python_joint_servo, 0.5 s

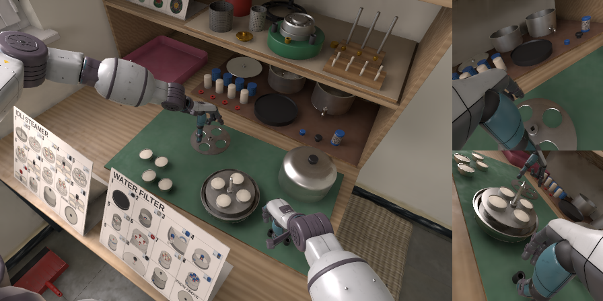R joints 77 67 -79 114 67 -40 3, 613 -239 72, -1 0 -100, 69 73 0, 38, tips 21 29 153, 34 87 154, 9 87 154. L joints 109 44 -116 86 62 -26 63, 842 195 72, -2 -24 -97, -99 11 0, 85, tips 21 14 152, 22 -128 153, 8 -54 95. Torso joints 484. Base. Camera 201 -303 926, 53 34 -77, 58 -82 3
right.servo_j([1.351, 1.165, -1.372, 1.996, 1.174, -0.695, 0.055])
right.gripper.move(0.038)
right.move_thumb(0.021, 0.029, 0.153)
right.move_index(0.034, 0.087, 0.154)
right.move_middle(0.009, 0.087, 0.154)
left.servo_j([1.907, 0.760, -2.029, 1.497, 1.083, -0.460, 1.092])
left.gripper.move(0.085)
left.move_thumb(0.021, 0.014, 0.152)
left.move_index(0.022, -0.128, 0.153)
left.move_middle(0.008, -0.054, 0.095)
torso.move(0.484)
base.move(0.000, 0.000, 0.000)

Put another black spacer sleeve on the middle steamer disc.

right.servo_j([1.316, 1.156, -1.379, 1.969, 1.157, -0.655, 0.042])
right.gripper.move(0.029)
right.move_thumb(0.021, 0.034, 0.153)
right.move_index(0.034, 0.082, 0.154)
right.move_middle(0.009, 0.082, 0.154)
left.servo_j([1.901, 0.758, -2.028, 1.491, 1.079, -0.456, 1.092])
left.gripper.move(0.072)
left.move_thumb(0.021, 0.004, 0.153)
left.move_index(0.021, -0.117, 0.154)
left.move_middle(0.008, -0.055, 0.093)
